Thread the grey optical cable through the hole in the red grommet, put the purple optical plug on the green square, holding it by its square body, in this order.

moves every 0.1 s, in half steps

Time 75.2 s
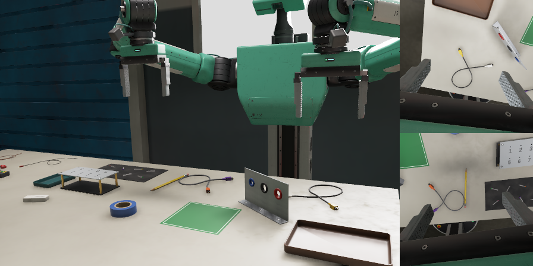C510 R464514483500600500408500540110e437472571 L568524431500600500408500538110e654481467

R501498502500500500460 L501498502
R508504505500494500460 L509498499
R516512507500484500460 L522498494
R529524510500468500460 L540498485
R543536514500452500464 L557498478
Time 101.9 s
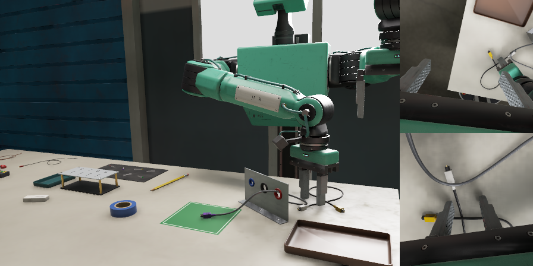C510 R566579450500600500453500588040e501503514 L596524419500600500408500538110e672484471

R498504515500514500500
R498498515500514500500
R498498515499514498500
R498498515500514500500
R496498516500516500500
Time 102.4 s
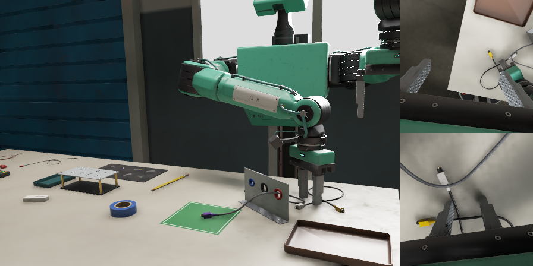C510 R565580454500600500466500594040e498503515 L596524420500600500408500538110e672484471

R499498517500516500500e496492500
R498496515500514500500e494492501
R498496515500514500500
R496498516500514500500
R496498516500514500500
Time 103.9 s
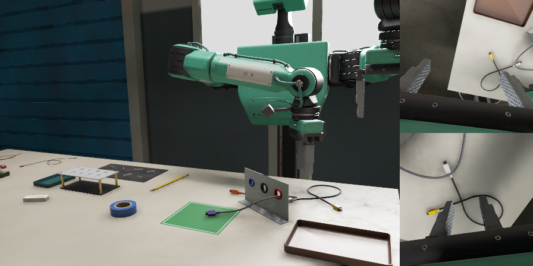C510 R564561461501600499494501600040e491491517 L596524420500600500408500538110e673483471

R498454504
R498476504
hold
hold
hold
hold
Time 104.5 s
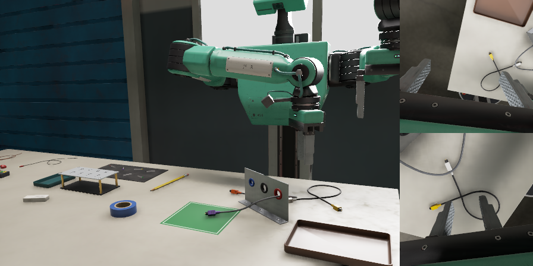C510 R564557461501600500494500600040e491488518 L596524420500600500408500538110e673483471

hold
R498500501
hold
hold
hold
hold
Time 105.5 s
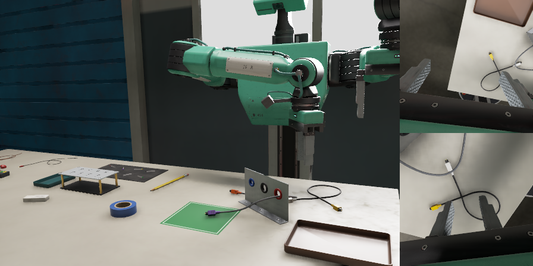C510 R564558461501600500494500600040e491488518 L596524420500600500408500538110e673483471

done
